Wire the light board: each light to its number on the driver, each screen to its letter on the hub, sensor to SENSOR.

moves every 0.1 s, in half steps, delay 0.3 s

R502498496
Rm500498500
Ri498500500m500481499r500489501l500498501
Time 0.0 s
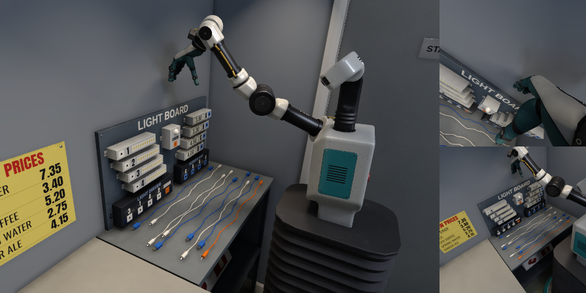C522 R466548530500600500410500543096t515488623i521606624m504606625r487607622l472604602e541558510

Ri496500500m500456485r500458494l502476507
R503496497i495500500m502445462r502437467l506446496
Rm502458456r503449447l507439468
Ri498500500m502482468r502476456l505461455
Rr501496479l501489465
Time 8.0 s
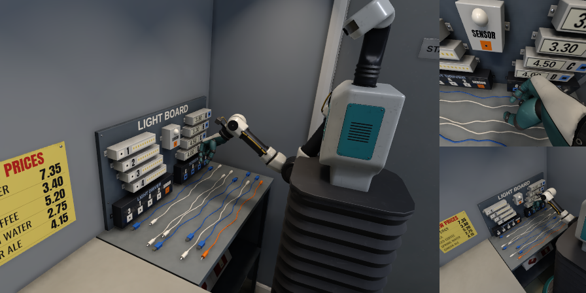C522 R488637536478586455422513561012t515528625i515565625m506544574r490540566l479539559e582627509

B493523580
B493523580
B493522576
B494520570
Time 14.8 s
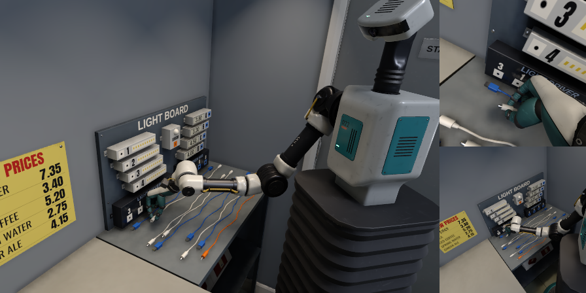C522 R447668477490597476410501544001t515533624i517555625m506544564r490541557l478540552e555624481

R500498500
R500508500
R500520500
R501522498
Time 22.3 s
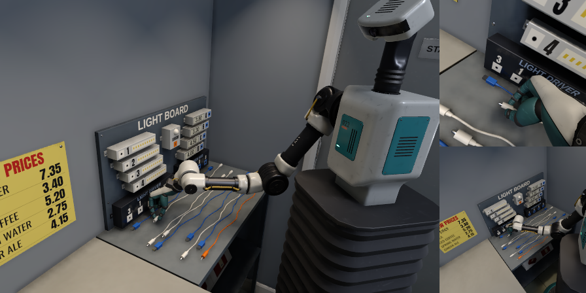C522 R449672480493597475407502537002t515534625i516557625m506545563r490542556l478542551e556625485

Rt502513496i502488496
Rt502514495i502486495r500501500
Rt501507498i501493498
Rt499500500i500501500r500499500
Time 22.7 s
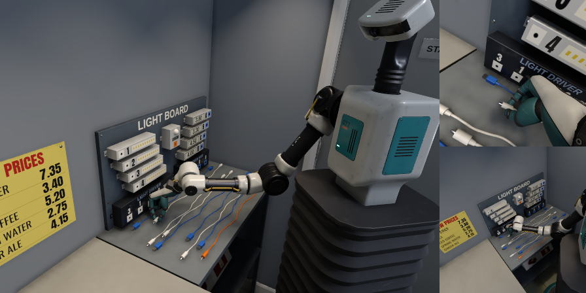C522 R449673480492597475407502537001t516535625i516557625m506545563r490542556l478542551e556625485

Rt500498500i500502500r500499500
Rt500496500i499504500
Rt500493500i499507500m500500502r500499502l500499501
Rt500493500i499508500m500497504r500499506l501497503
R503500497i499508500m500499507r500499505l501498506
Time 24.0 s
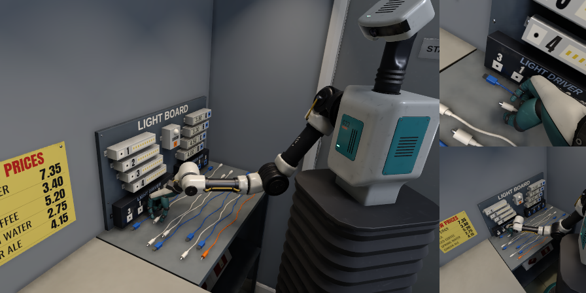C522 R449673480492597475407502537014t515527624i515567625m507543571r490541563l478540558e556625485

R515460524t499488503i498508503m500499504r500501504l500499503
R520448533501500503500t499488503i498508503r500501503
R522452534t499495501i499503500m500500502r500500502l500500501
R514466522t500501500i500499499
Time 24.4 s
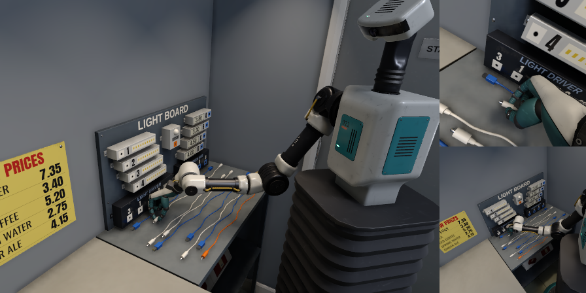C522 R450672481493597475407502537000t516536622i516560624m507543570r490540562l479540556e557625485

hold
Ri500499500
hold
hold
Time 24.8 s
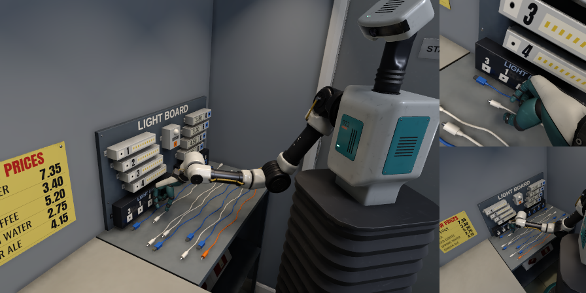C522 R453664487491597476407501537014t515526625i515566626m507543574r490541566l479539559e560626492

R490514484
R480532471500498500500
R480540467
R486536476
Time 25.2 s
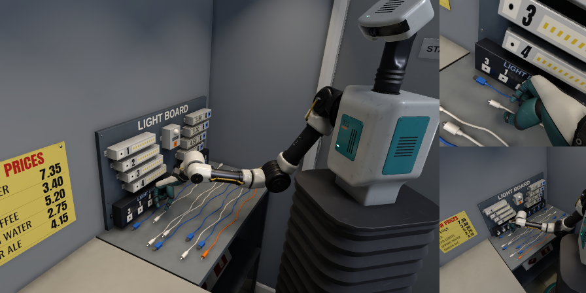C522 R453664487492597476407501537012t515528625i515566626m507543574r490540566l479539559e560626492

R493528486500500500500
R499520493
R501510498
hold
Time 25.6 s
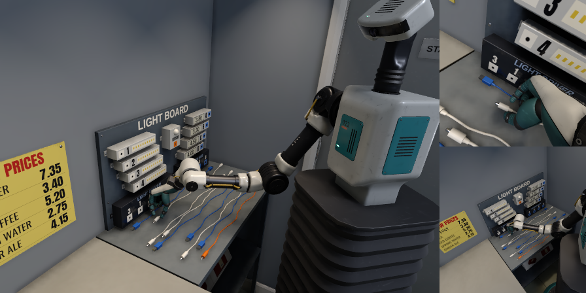C522 R449671482492597476407502536012t515528625i515566626m507543574r490540566l479539559e557625487

hold
R503508499t500506500i501495500
hold
Ri501494500
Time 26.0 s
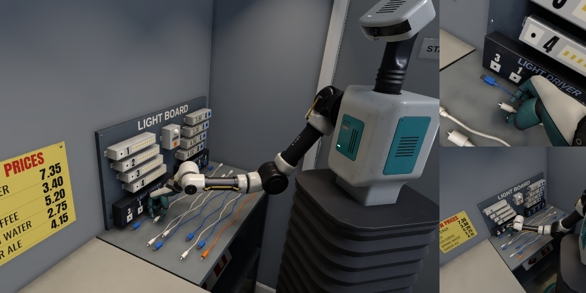C522 R448673482492597475407501536011t515528625i515565626m507543574r490540566l479539559e556625486

Rt500509499i500494500
R503508499t500508499i500495500
R503506499t500508499i501494500
R503500499t500505499i501496499
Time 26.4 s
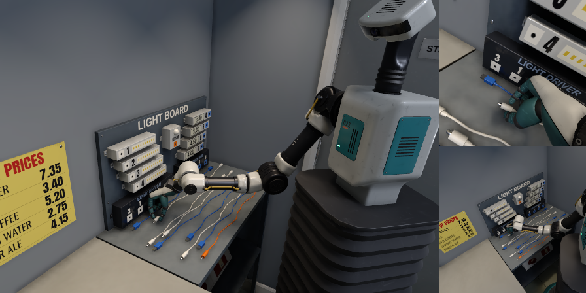C522 R449673482492597475407502536007t515530625i516560626m507543574r490540566l479539559e556625486

R503490499t501512496i502489496m500501498r500500498l500500499
R503476499t501518493i503483492m500500497r500500497l500500497
R503464499m500500497l501500497
R503470499t500511497i501489496m500500497r500500497
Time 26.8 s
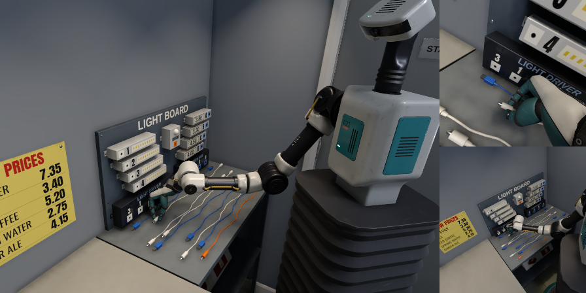C522 R449673482492597475407502536002t516533625i516557627m507543574r490540566l479539559e556625486

Rt501509498i501492497m500500497r500500497l501501498
R503494499m500500497l500500498
Rm500500497r499500497l500500498
Ri501491497m500500497l500500498
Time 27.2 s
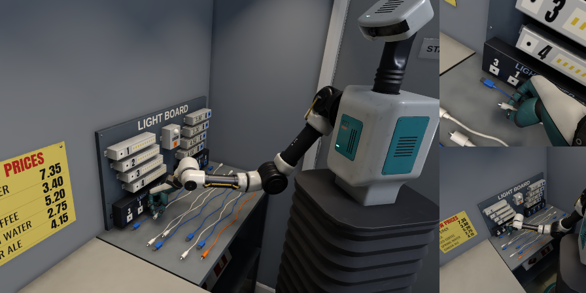C522 R449668482492597475407502536000t515534624i517556625m507543570r491540563l479539556e556625486

R503496499501506498500t502509497m500500497r500501497l500501498
R503496497500520496500
R504496495499536493500m500501498r500501498l500501498
R506494496498550490500
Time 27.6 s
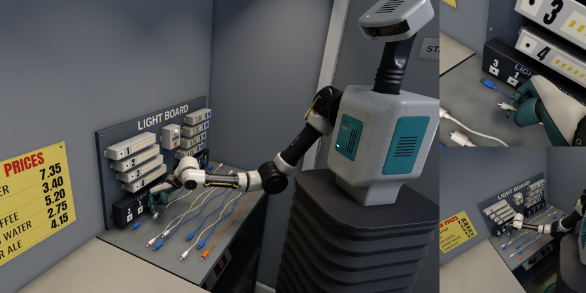C522 R449668482492597475407502536001t515534625i517557626m507544567r490540560l479540554e556625486

R506492496499556488500
R509488495498558486500m500501499r500501499l500501499
R514478489496558485500t502511497i502489496
R522460481494560484500t501509498i501491497r500501499
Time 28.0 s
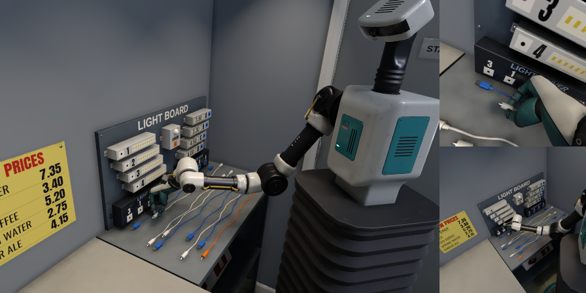C522 R449668482492597476416506554001t515534625i516557626m507544564r490541557l478541552e555624482

R530444467491560485500t502511497i502489496r499501499
R537428451491558487500t502513496i502487495
R535428441489558491500t502515495i502485494
R525434439487558494500t502516494i502484493
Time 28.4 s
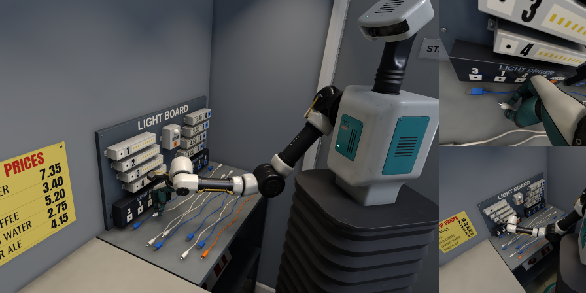C522 R451664480492597476445515582002t515534625i516557626m507545563r490542556l478542551e550621474

R512444448486560496500t503518494i503482493
R500448461487558501500t503519493
R486450476488560503500
R471448491490560507500t502513496i502487495m500500499
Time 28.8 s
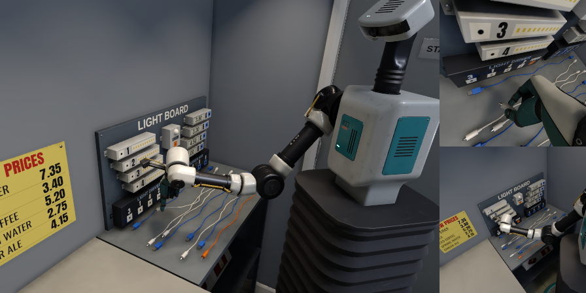C522 R457652470487595473482525595001t515535625i516556625m507545563r489543556l478542551e546617464

R458450505493560510500t502508498i502491497
R450456515494558513500
R453470527495546511500
R462486545497526507500i501491497
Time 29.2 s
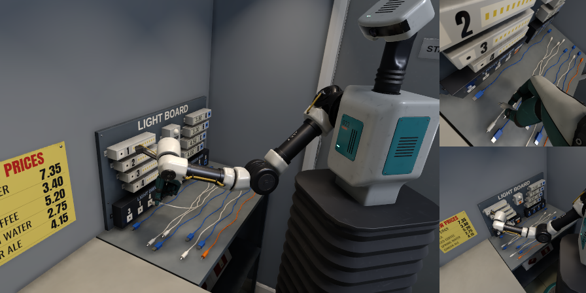C522 R454642465474593473521532592001t515535624i516556626m507545563r489543556l478542551e539609459

R475502550
R483506547
R491502531
R497498512500500500500
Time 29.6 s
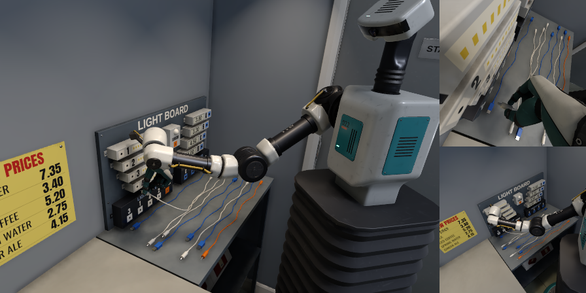C522 R444637470461590481545537581002t516534625i517556626m507545562r489543556l478542551e530600462

hold
hold
hold
R499498502500494500500
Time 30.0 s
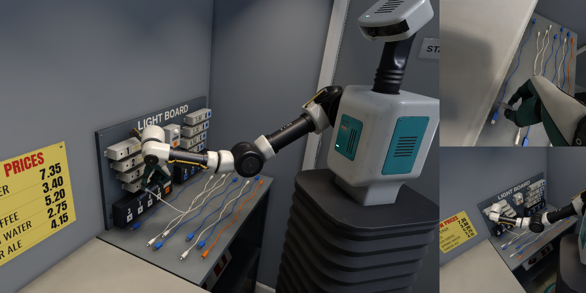C522 R441638477461590481546538581002t516534625i516556626m507545562r489543556l478542551e528598466

R496498505499490497500
R495498506
R494496504
R492496503
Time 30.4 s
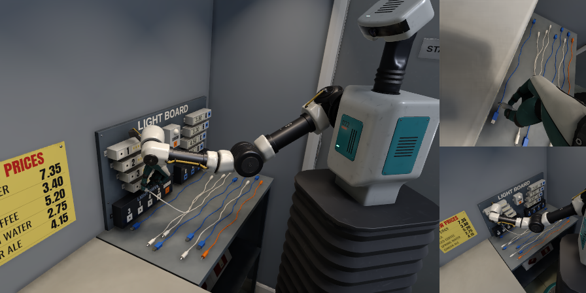C522 R441638477461590480545537581002t516534625i516556626m507545562r489543556l478542551e528598466

R492494503
R495494502
R495494502
Rt503511496i502489496
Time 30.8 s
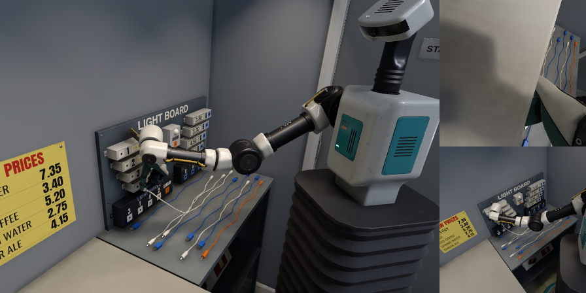C522 R439638478463590478543537582002t516534625i516556626m507545562r489543556l478542551e526596467

Rt503513496i502488495
Rt503515495i502486494
Rt504516495i503484494
Rt504518494i503482493
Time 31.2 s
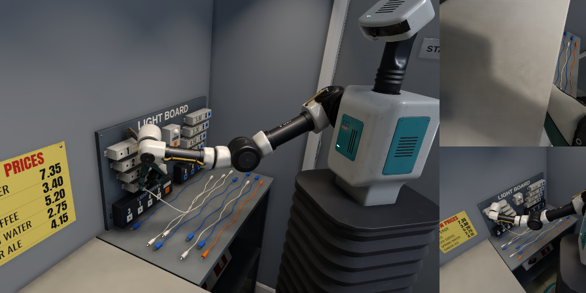C522 R438638479463590478543537582002t515534625i516556626m507545562r489543556l478542551e525594467

Rt504519493
R497494501t504518494i503481492
hold
R495494502
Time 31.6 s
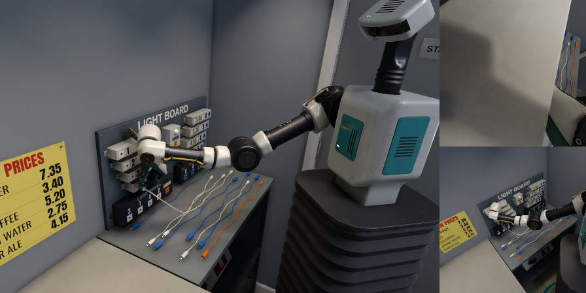C522 R438638479463590478543537582001t515535624i516556626m507545562r489543556l478542551e525594467

hold
R495494502
R495494502
hold
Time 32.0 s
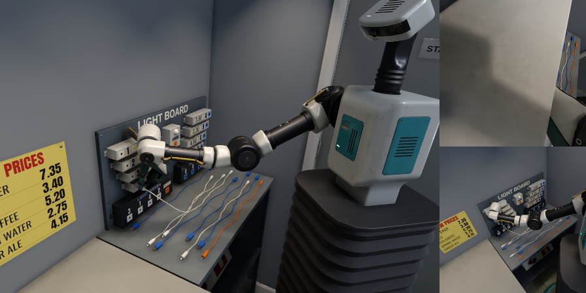C522 R438638479463590478543537582001t515535624i516556626m507545562r489543556l478542551e525594467

hold
R498494499t504513496i502486495
R501494498t502505499i501495499
R501496498500500504500t500499500i500501500
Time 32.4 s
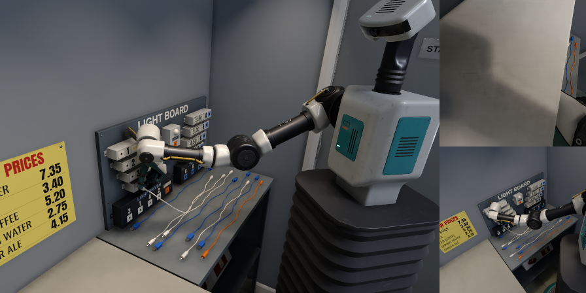C522 R437638479463590478543537582000t514535624i516556626m507545562r489543556l478542551e524593467

R503498497503502508500t500497500i500503500
R510502493511506520500t500495500i499504499
R519506487518512534500t501495500i499506499m500499505r500498504l500498504
R527510484522516545500t501497500m500499504r500499504l500499503
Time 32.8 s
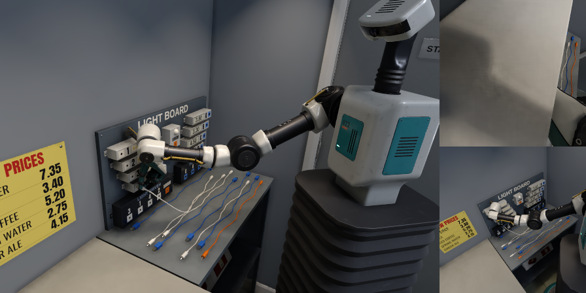C522 R437638479462590478543537582002t514535624i516558626m507545562r489543556l478542551e525594467

R527510484521516547500t501500500i500502500m499499508r500498507l501498506
R518506488515510531500m499500504l501500503
Rm499501504r500500504l500500503
R502496501501502503500m500500502r500500502l500500502
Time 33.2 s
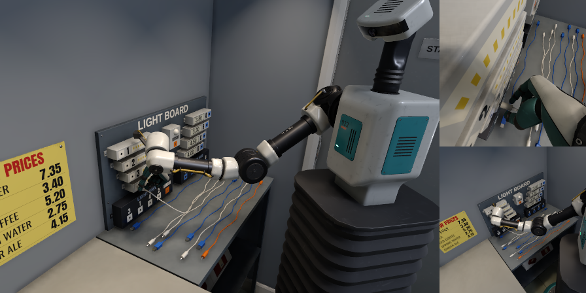C522 R439639478445583490541537583009t514529624i515563625m507544566r490541559l478541553e534605464

Rm500500502r500500502
R503496499m500500502
Rt500505500i500496500m500500503r500500502l501499502
R502496496
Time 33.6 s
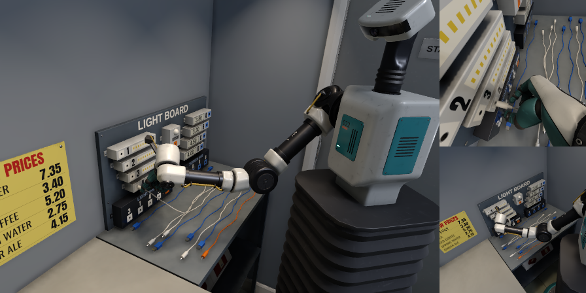C522 R440640477434575498540537584009t515530624i516563625m506544571r490541564l478540557e540611462

R499498497t500505500i500495500
Rt500505500i500495500
Rt500499500i500495500
Rt500501500i500498500
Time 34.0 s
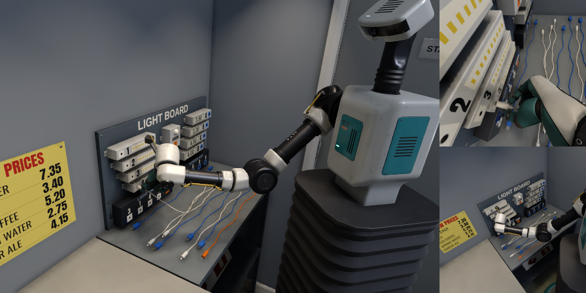C522 R440640477434575498540537584004t515533625i516561625m506544574r490540566l479539560e540611462

R500496500t502513495i502488495m500500499r500500498l500500499
R497494501t504526489i505478489m500500497r500500497l501500497
R496494500t505534483i506470483
R496490500t505530485m500500497r500500497l501501497
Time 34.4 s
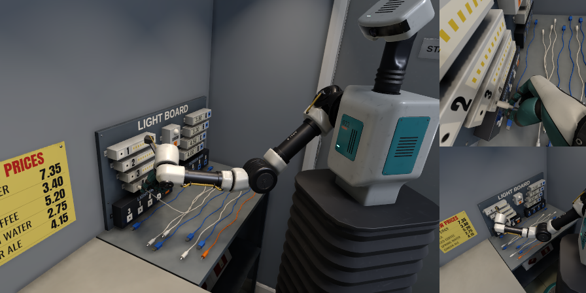C522 R440640477434575498540537584001t514534625i516557626m506544574r490540566l479539560e540610462

R493488501t505523488i505476486m500500497r500500497l501500497
R490488502499500502500m500500497
R487488505t503490504i499503503m500499504r500500504l500500504
R484486506t504490504
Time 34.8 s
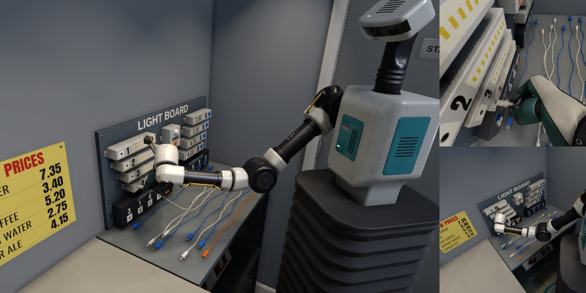C522 R440641477434575498540537584000t512546620i517551623m506544571r490540563l479539557e539610462

R482488505t505496502i500501500
R486490502t506516495i503484493m500500499r500500499l500500499
R493492501t505530487i506472485m500500497r500500497
Rt506533484i507468482l501500497
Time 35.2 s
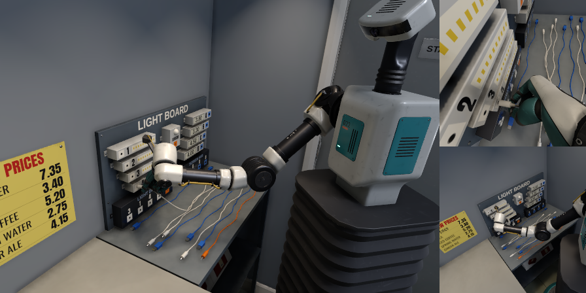C522 R438640477434575498540538583000t511540623i516555626m506543573r490540565l479539558e538609462

Rm500500497r500500497l501501497
Rt506529485m500500497r500500497
Rm500500497l500500498
Rm500500497r500500497l500500498
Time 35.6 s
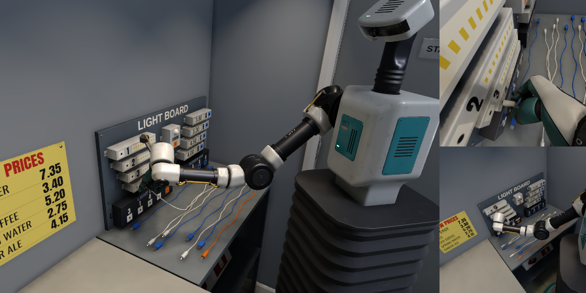C522 R436640477434575498540538583000t513543623i516554625m506543571r490540563l479539557e536607462

Ri506471484
R500486500t505519491i504479490m500499500r500501500l501500500
R503486499t503501499i501496498m500500502r500500502l500500502
Rt502488502i499508501r500500506l500499506
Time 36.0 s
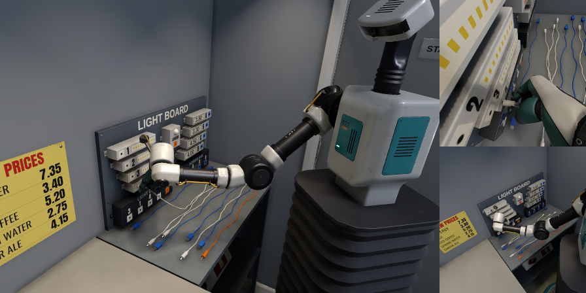C522 R436641477434575498540538583000t513544623i516554625m506544568r490540560l479540554e536607462

R504488500t502487502i499509501m500500502l500499505
R510490498t502487501i498509500m500500502r500501504
R520498496t501494500i499505499m500500502r500500502
R522502495t500499500i500502500m500500502
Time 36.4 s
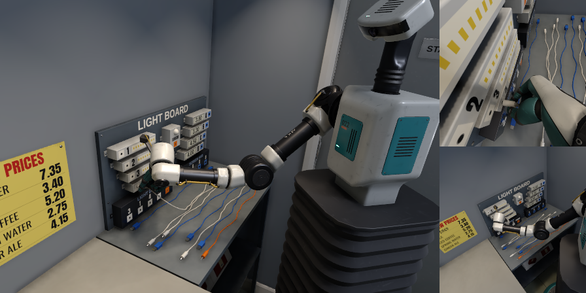C522 R436640477434575498540538583000t513540623i516556625m506543569r490540562l479540556e536608462

R522502495i500499500m500500502
Rm500500502
Rm500500502
Ri500499500
